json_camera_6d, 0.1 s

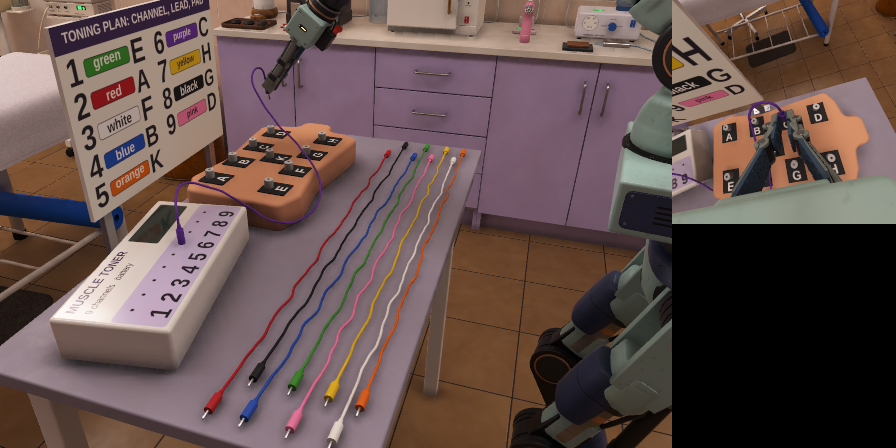R -133 -304 1227, -56 60 56, 34 -45 83, 10. Base. Camera 549, -1 -87 -49
{"arm": {"position": [-0.133, -0.304, 1.227], "rotation": [-0.753, -0.656, -0.051, 0.338, -0.452, 0.825], "gripper": 0.010}, "base": [0.000, 0.000, 0.000]}

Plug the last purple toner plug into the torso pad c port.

{"arm": {"position": [-0.162, -0.280, 1.237], "rotation": [-0.682, -0.730, -0.053, 0.415, -0.445, 0.794], "gripper": 0.006}, "base": [0.000, 0.000, 0.000]}
